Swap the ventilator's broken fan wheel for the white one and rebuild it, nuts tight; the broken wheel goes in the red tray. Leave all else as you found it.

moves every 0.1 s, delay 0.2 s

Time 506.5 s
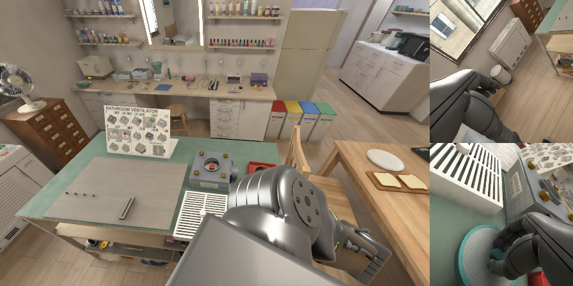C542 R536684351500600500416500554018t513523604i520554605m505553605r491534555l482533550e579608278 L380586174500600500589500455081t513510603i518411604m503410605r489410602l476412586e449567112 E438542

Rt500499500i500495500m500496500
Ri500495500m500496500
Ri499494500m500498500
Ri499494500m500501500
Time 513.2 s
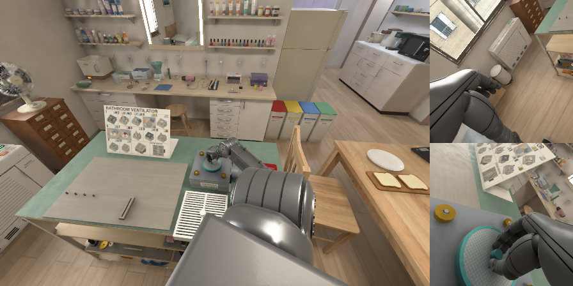C542 R495662391498600504432495573022t512520604i519555605m505556605r492535549l482534544e555616312 L380586174500600500589500455081t513510603i518411604m503410605r489410602l476412586e449567111 E438542

R500501499t501490500i501503500m501503500r500499504
Rr500499504l500500503
Rr500500502
Rt501499500
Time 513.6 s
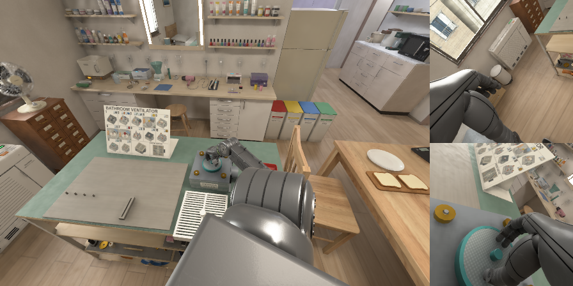C542 R495662391498600504432495573043t512508604i520564605m505563605r492534553l482533547e555616312 L380586174500600500589500455081t513510603i518411604m503410605r489410602l476412586e449567111 E438542

Rt501500501r500500501l500500501
Rt501501501l501500501
Rt501502501
R501501500t501503500
Rt501504500
hold
Rt501505500
R500497500t501500500i500503500m500504500
R500491500
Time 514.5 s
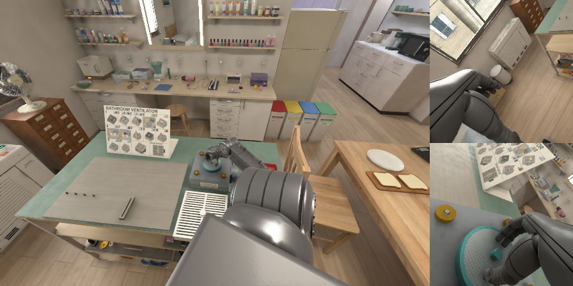C542 R495662391498600504432496573041t513510604i520564605m506563605r492534556l483533550e555616312 L380586174500600500589500455081t513510603i518411604m503410605r489410602l476412586e449567111 E438542

R500482499
R500475497500500500500t499500500
R499475488t499502500
R496481473
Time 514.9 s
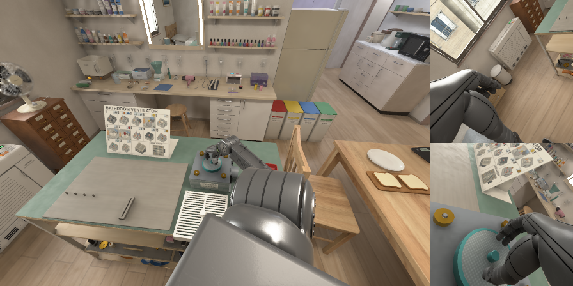C542 R495658391498600504432495573045t513509604i520567605m506567605r492534556l483533550e556616312 L380586174500600500589500455081t513510603i518411604m503410605r489410602l476412586e450567111 E438542

R494489457499500499500t500501500
R492497445
R491502439498500499500
R490505436
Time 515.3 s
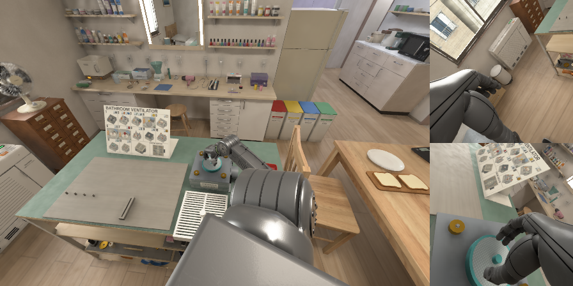C542 R494653382498600504432496573043t513511604i520567605m506567605r492534556l483533550e559616309 L380586174500600500589500455081t513510603i518411604m503410605r489410602l476412586e449567111 E438542

R490508435498500500500
R490512435498500500500
R490516437
R490520439498501500500
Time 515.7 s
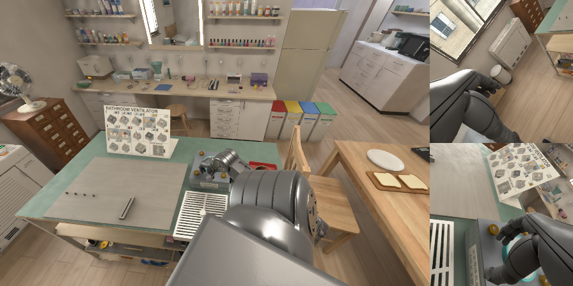C542 R490655358499600503432498573043t513511604i520567605m506567605r492534556l483533550e562620291 L380586174500600500589500455081t513510603i518411604m503410605r489410602l476412586e449567111 E438542

R490521444e505499462
R491520450498500499500e511493476
R494517459e514491487
R496513470e511492493
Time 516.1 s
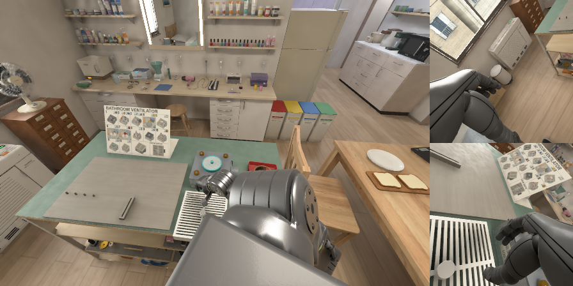C542 R487661340500600501432499574043t513511604i520567605m506567605r492534556l483533550e564621278 L380586174500600500589500455081t513510603i518411604m503410605r489410602l476412586e450567112 E438542

R498509480e508494497
Re505496500
hold
hold
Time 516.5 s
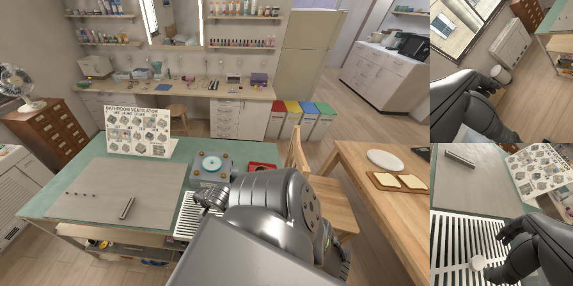C542 R486665331500600501432500573043t513511604i520567605m506567605r492534556l483533550e567619276 L380586174500600500589500455081t513510603i518411604m503410605r489410602l476412586e449567112 E438542

R500500500
hold
R500501500
R501506501
R502512501
R502520501
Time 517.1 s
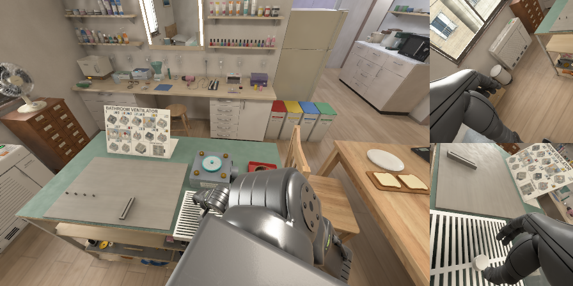C542 R486665331500600500432500573043t513511604i520567605m506567605r492534556l483533550e567619276 L380586174500600500589500455081t513510603i518411604m503410605r489410602l476412586e449567112 E438542

R502525501
R502525501
R501523501
R501519500e498502501
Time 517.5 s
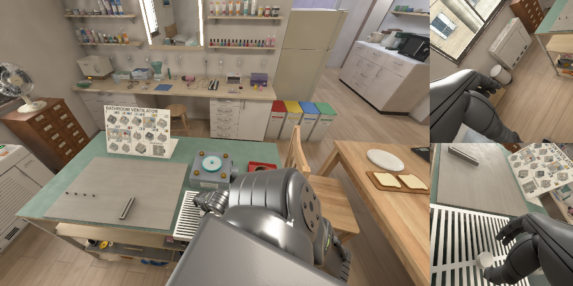C542 R486672331500600500432500573043t513511604i520567605m506567605r492534556l483533550e566619275 L380586174500600500589500455081t513510603i518411604m503410605r489410602l476412586e449567112 E438542

R501516500e500500505
R501510500
hold
hold
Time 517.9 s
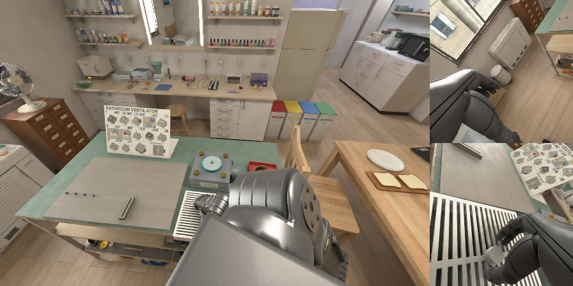C542 R487677331500600500432500573043t513511604i520567605m506567605r492534556l483533550e565620276 L380586174500600500589500455081t513510603i518411604m503410605r489410602l476412586e449567112 E438542

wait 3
R500501501
R500501502
hold
hold
Rt500501500m499501500
hold
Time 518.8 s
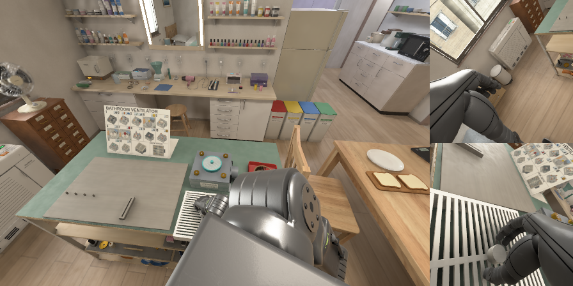C542 R486679331500600500432500573044t513510604i520567605m506567605r492534556l483533550e565620277 L380586174500600500589500455081t513510603i518411604m503410605r489410602l476412586e449567112 E438542

hold
Rt500506500i500495500m500496500
hold
Rm501496500
Rt500505500i500496500m501496500
Ri500496500m500496500
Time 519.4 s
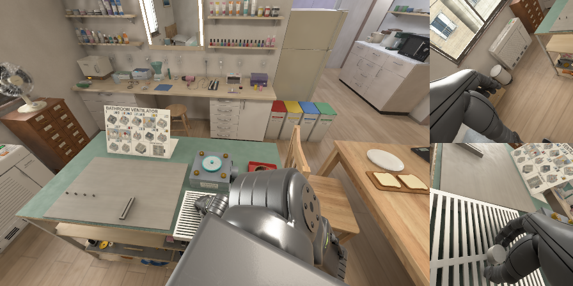C542 R486679331500600500432500573038t513512605i520563605m505564605r492534556l483533550e565620277 L380586174500600500589500455081t513510603i518411604m503410605r489410602l476412586e449567112 E438542

Rt500505500i500496500m500496500
Rt500505499i500496500m500496500
Rt500506499i500496500m500496500
Rt500506500i500496501m500496501
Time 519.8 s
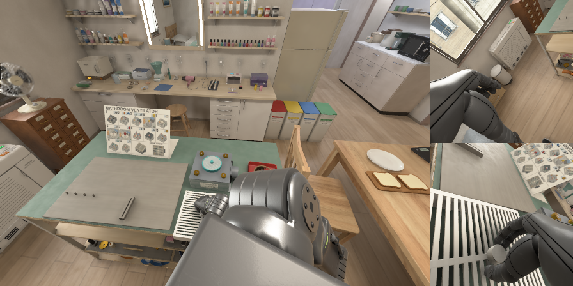C542 R487678331500600500432500573031t513515605i520558605m505559605r492534556l483533550e565620277 L380586174500600500589500455081t513510603i518411604m503410605r489410602l476412586e449567112 E438542

Ri500496500m500496500
Rt500504500i500495500m500495500
Rt500499500i500494500m500494500
R501501500t500502500i500499500m500499500
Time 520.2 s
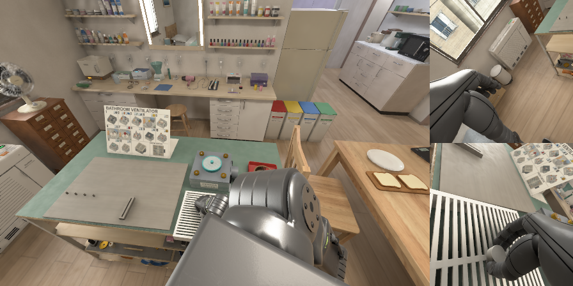C542 R486678331500600500432500573023t513519605i520555606m505555605r492534556l483533550e565620277 L380586174500600500589500455081t513510603i518411604m503410605r489410602l476412586e449567112 E438542

Rt500509498i499497498m500497498r500500499
Rt501517496i499495498m500495497r500500497l500500498
Rt502521494i498492497m499493496
R501497501t502519495m499492497l500500498
R501491501i498491497m499491497r500500498l500500498
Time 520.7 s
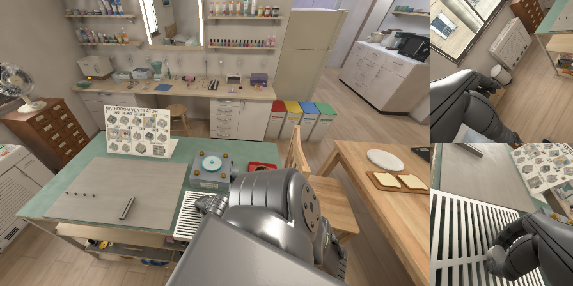C542 R487678331500600500432500573019t513520604i520553605m506553605r492534554l482533549e565620277 L380586174500600500589500455081t513510603i518411604m503410605r489410602l476412586e449567112 E438542

R500481502r500500498
R500471502t501518495r500500498l500500498
R501459504
R502449507r500500498l500501498
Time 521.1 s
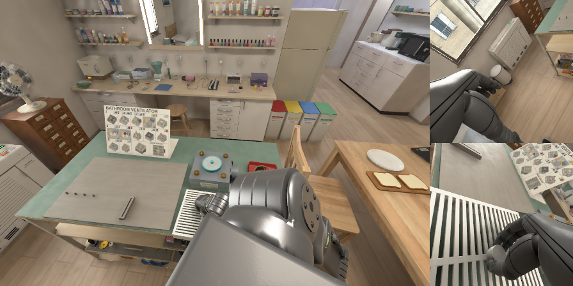C542 R487674331500600500432500573019t513521604i520553605m505553605r492534551l482533546e566619277 L380586174500600500589500455081t513510603i518411604m503410605r489410602l476412586e449567111 E438542

R503442510
R503438515
R504444525m500491496r500501498l500501498
R506457539
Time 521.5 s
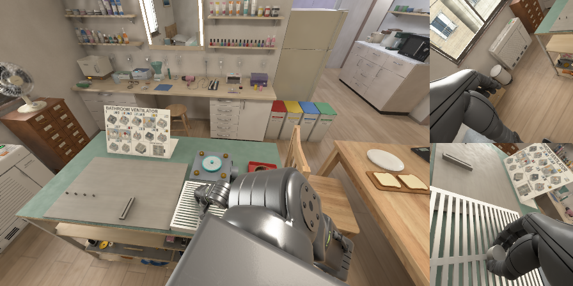C542 R487659334500600500432500574019t513521604i520553605m505553605r492534549l482534544e569617280 L380586174500600500589500455081t513510603i518411604m503410605r489410602l476412586e449567112 E438542

R508473553
R510487562500501500500
R511494566r499501499
R512497567
